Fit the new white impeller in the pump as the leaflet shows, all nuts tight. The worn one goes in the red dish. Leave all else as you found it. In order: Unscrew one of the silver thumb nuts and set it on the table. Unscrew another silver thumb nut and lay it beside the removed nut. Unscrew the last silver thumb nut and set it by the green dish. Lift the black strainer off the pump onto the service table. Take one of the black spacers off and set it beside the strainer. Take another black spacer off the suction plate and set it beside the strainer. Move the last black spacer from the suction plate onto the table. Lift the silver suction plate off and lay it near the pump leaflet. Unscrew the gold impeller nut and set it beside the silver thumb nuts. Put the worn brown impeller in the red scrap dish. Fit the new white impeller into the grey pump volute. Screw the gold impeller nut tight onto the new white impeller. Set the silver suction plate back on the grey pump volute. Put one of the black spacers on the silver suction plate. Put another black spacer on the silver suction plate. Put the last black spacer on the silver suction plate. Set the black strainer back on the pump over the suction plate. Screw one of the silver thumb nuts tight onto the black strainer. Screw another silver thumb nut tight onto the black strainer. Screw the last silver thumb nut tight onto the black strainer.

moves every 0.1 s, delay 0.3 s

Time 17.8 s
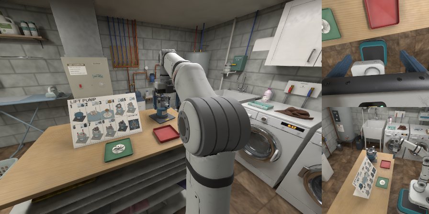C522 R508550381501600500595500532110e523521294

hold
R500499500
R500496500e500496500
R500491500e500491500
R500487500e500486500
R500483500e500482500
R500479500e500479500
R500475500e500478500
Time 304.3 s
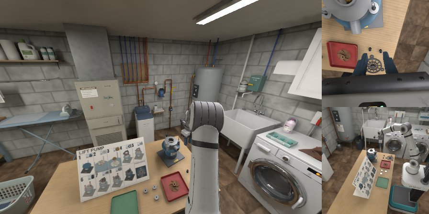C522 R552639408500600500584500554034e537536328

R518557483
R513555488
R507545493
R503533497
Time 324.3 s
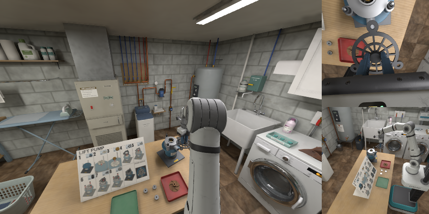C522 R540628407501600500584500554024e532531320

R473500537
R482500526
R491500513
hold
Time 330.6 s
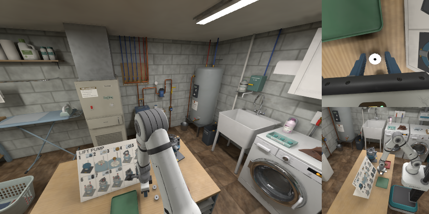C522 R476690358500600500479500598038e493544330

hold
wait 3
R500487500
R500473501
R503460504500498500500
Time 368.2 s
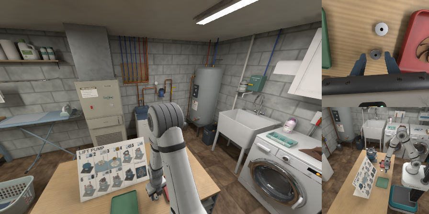C522 R494686349500600500585500553042e504537327

R501499500500500500460
R500500500500500500460
R500500500500500500460
R500500500500500500464
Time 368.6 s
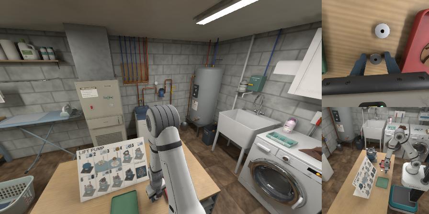C522 R494690349500600500585500553042e503540330

hold
hold
hold
hold
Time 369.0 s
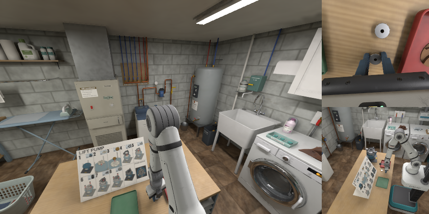C522 R494690349500600500585500553026e503540330

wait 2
R500487500
R500473500500499500500
R503460504500496500500
R506455510500490500500
R512454522500480500500
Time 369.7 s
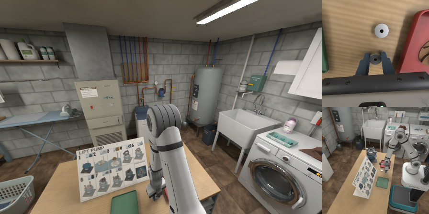C522 R494687349500600500585500553025e504539328

R517456532500471500500
R520457538499466500500
R521458540500463499500
R522458541501463499500
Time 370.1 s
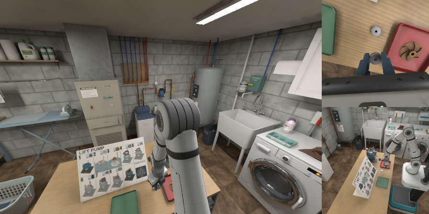C522 R497668356500600500572500569025e512529314

R522458540501463500500
R522458540500463500500
R522459541500462499500
R522463543500462499500
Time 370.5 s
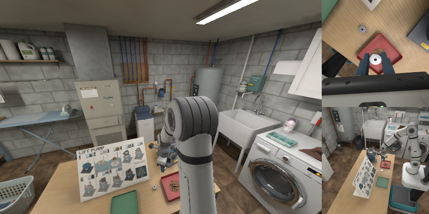C522 R506650373500600500528500596025e519526308

R524468545501462500500
R526477549501461500500
R528486552501461500500
R529495554500462500500
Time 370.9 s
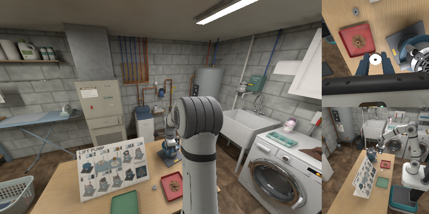C522 R515634390500600499475501597025e523526310

R529499554500463500500
R528500552501464500500
R526500548501467500500
R521500537501475499500
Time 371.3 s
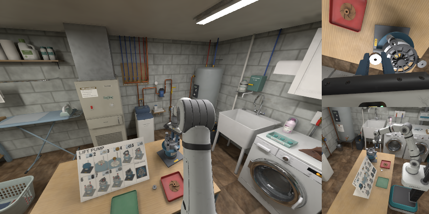C522 R527629412500600499428500569025e527533324

R514500526501483499500
R506499512501491500500
R502500503
hold
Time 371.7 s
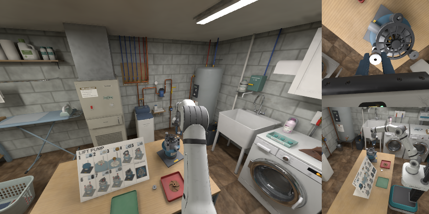C522 R536629429500600499406501534025e531544339

hold
R499511500
R500521500
R500523500
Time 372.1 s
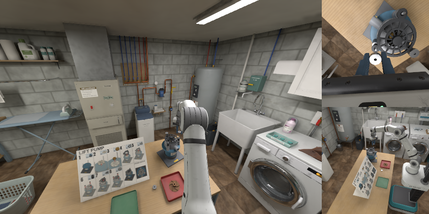C522 R537629432500600500404500529025e532546342

R500518500
R500514499
R500511500
hold
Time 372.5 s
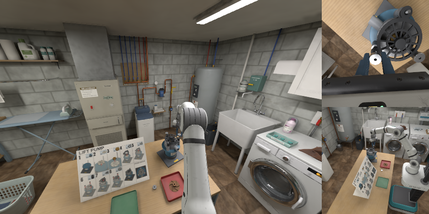C522 R537637432500600500404500529025e532548343

hold
hold
R501501500500523500500
R501501500500546500500
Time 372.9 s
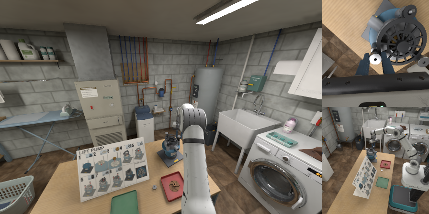C522 R537640432500600500404500529025e532549345

R501502500500557500500
R501502500500558500500
R501502500500558500500
R501502500500558500500
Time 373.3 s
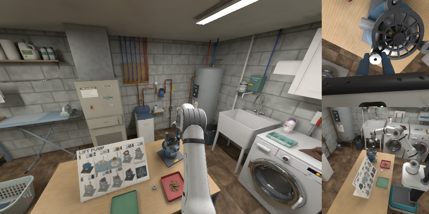C522 R537640432500600500424500565025e532549345

R501502499500558500500
R502502499500559500500
R502502499500559501500
R501502499500559501500
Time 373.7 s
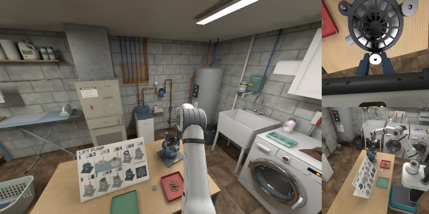C522 R537640432500600500496500600025e532549345

R501502499499558500500
R501502498499558500500
R501502498499559501500
R501502498499559501500
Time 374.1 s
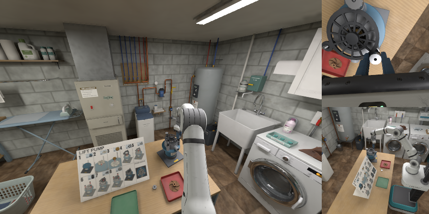C522 R537640432500600501572499569025e532549344

R501502498499558501500
R500502498499558501500
R500502498499559501500
R500502498499559501500
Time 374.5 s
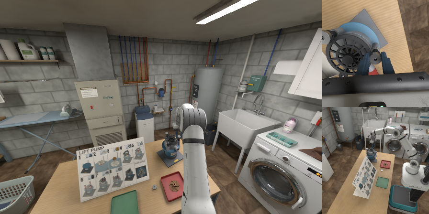C522 R537640432501600501600500493025e532549344

R500502498500558501500
R500502498500558501500
R500502498500559501500
R500502499499559501500
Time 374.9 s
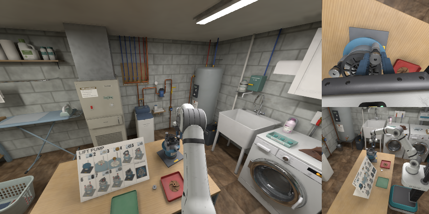C522 R537640432500600500562500422025e532549345

R499502499499558500500
R499502499500558500500
R500502499500559500500
R500502499500559501500
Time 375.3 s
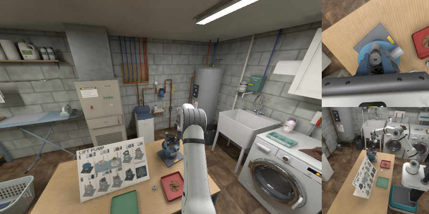C522 R537640432500600500484500401025e532549345

R500502500500558501500
R500501500499554500500
R500501500499535500500
R500501500500515500500
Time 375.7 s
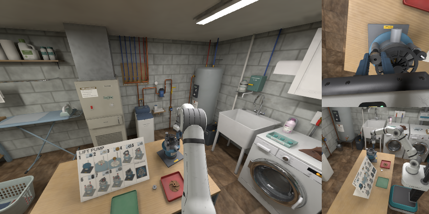C522 R537640432500600501416500446025e532549344

hold
hold
R500501500500500500510
R500500500500496500509
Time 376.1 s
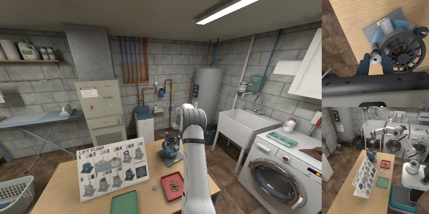C522 R537641432500600500401500485025e532549345

R500500500500476500500
R500499501500455500500
R500499500500444500500
R500500500500442500500
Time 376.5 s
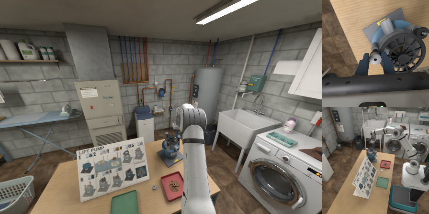C522 R537641432500600500402500480032e532549344

R501500500500442500500
R501500500500442500500
R500500500500442500500
R499500500500442500500
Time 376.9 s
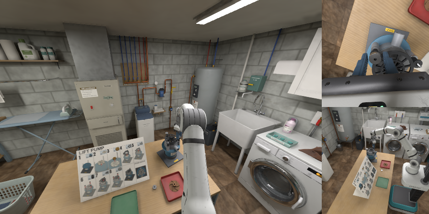C522 R537641432500600500445500416034e532549345

R500499500500442500500
R500499500500442500500
R500500499500442500500
R500500499500442500500
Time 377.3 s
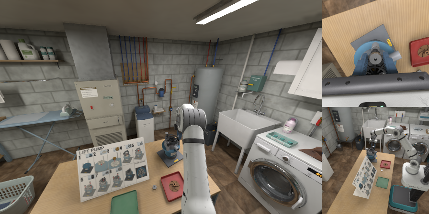C522 R537641432500600500525500403034e532549345

R500500500500442500500
R500500500500442500500
R500500500500442500500
R500500500501442500500
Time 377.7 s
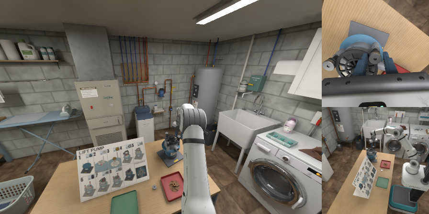C522 R537640432500600500589500454034e532549345

R500499500501442500500
R500499499500442500500
R500500500500442499500
R500500500500442499500
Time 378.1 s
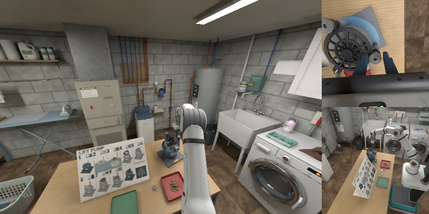C522 R537641432500600500594500535034e532549345

R500500500500442500500
R500500500500442500500
R501500500500442500500
R500500499500442500500
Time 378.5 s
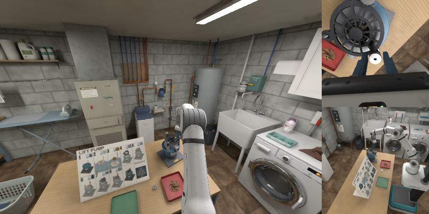C522 R537640432500600500537500593034e532549345

R500500499501442500500
R500499500501442500500
R500499500500442500500
R500500500500446500466
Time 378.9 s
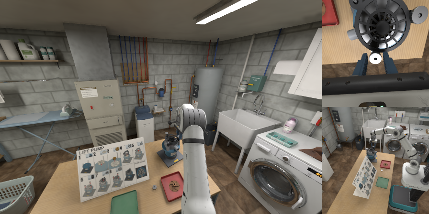C522 R537641432500600500456500590034e532549345

R500500500500465500500
hold
R501499500500498500500
R501499500500504500500
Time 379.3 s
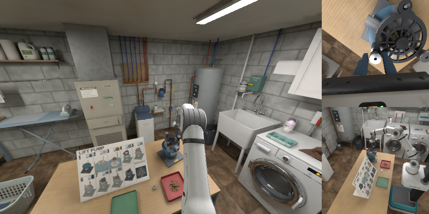C522 R537641432500600500406500533027e532549345

R501500500500523500500
R501500500500544500500
R501500499500556500500
R500500499500558500500
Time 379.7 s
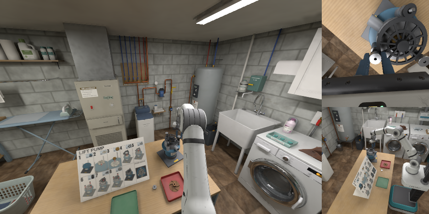C522 R537641432500600500406500533025e532549345

R500500499500558500500
R500500500500558500500
R500500500500558500500
R500500500500558500500
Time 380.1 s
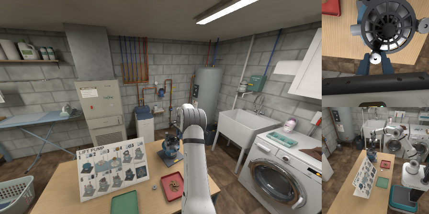C522 R537641432500600500457500590024e532549345

R500500500500558501500
R500500500500558501500
R500500500500558501500
R500500500500558500500
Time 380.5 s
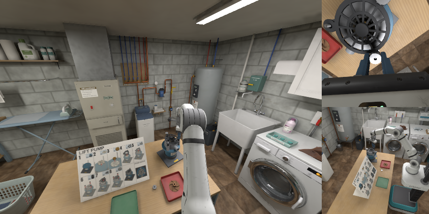C522 R537641432501600500538500593024e532549345

R500500500500559501500
R500500500500559501500
R501500500500558501500
R501500500499558501500
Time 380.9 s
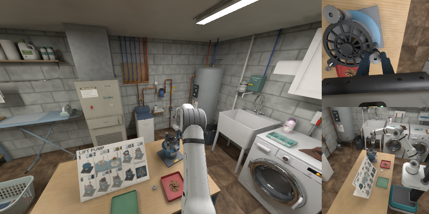C522 R537641432501600500594499535024e532549345

R501500500499558501500
R501500500500558501500
R501500500500558500500
R501500500500558500500
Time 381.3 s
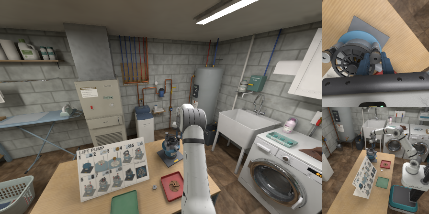C522 R537641432500600500588500453024e532549345

R501500500500558500500
R501500500500558500500
R501500500500558500500
R501500500500558500500
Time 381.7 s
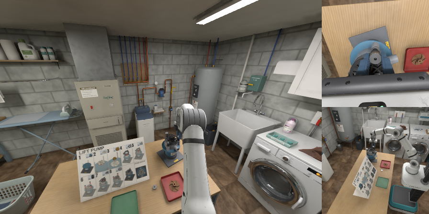C522 R537641432500600500525500403024e532549345

R501500500500559500500
R501499500500559500500
R501499499500558500500
R501499499500554500500
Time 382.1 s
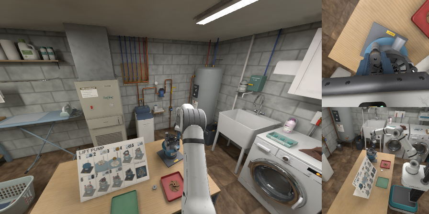C522 R537641432500600500445500416024e532549345

R501499499500535500500
R501499499500514500500
hold
hold
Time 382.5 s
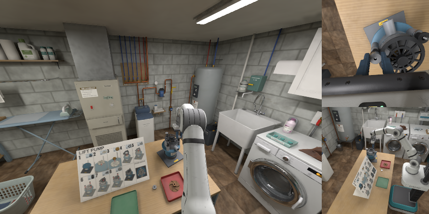C522 R537641432500600500402500480024e532549345

R501499499500499500510
hold
hold
hold
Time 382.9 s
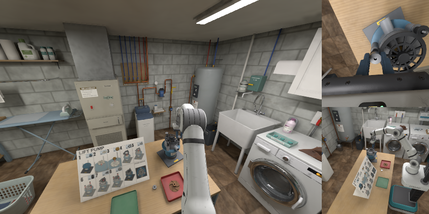C522 R537641432500600500401500485024e532549345

R499500500500496500500
R500500500500477500500
R500500500500456500500
R500500500500445500500
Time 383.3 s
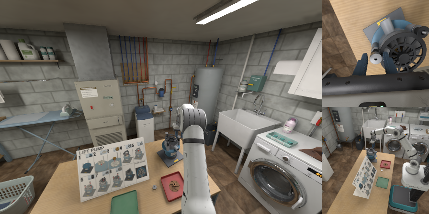C522 R537641432500600500401500484034e532549345

R500500500500442500500
R500500500500442500500
R500500500500442500500
R500500500500442500500
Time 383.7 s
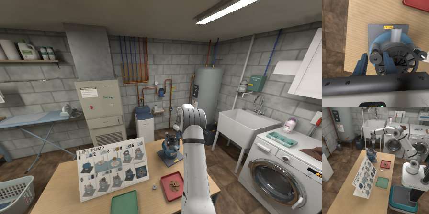C522 R537641432500600500429500430034e532549345

R500499500500442500500
R500499499500442500500
R500500499500442500500
R500500500500442500500
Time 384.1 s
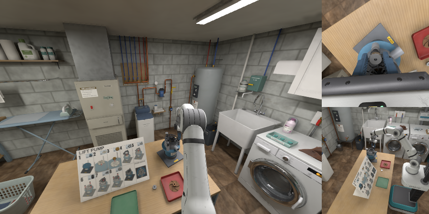C522 R537641432500600500504500400034e532549345

R500500500500442500500
R500500500500442500500
R500500500500442500500
R500499500500442500500
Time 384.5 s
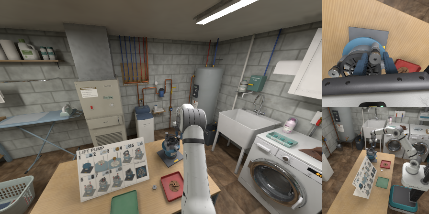C522 R537641432500600500577500436034e532549345

R500500500500442500500
R500500500500442500500
R500500500500442500500
R500499500500442500500
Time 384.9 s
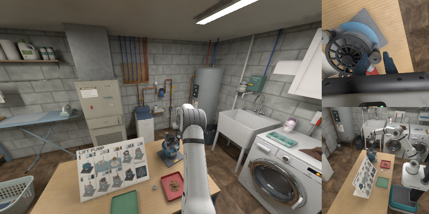C522 R537641432500600500599500514034e532549345

R500499499501442500500
R500500499501442500500
R501500499500442500500
R501500500500442500500
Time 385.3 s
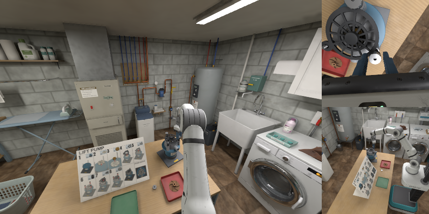C522 R537641432500600500556500583034e532550345

R500500501500442500500
R500500500501442500500
R500499500501442500500
R500499499501442499500
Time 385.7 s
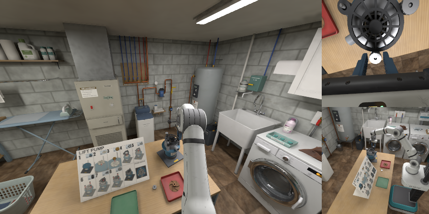C522 R537641432500600500476500597034e532549345

R500500500500445499466
R499500500500465500500
R500500500500486500500
R501500499500498500500
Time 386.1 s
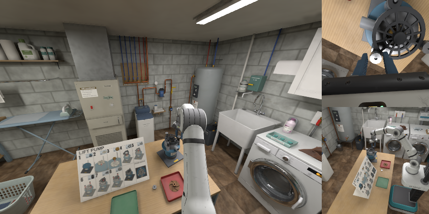C522 R537641432500600500412500548034e532549345

hold
hold
R501500499500504500500
R501500499500524500500
R501500499500545500500
